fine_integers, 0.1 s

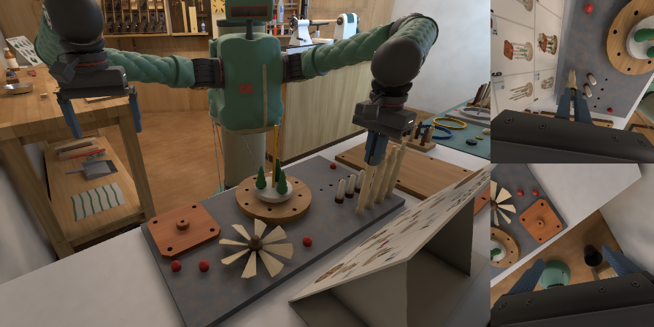R 816 -490 1071, 0 0 -100, 0 -100 0, 110. L 930 78 983, 0 1 -100, -93 -36 0, 9. Camera 1395 -320 1287, -85 18 -50, 22 98 -2
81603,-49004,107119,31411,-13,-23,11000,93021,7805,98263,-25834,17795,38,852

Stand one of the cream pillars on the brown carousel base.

81604,-48999,107123,31422,2,-28,11000,93019,7740,99589,-25832,17794,37,0
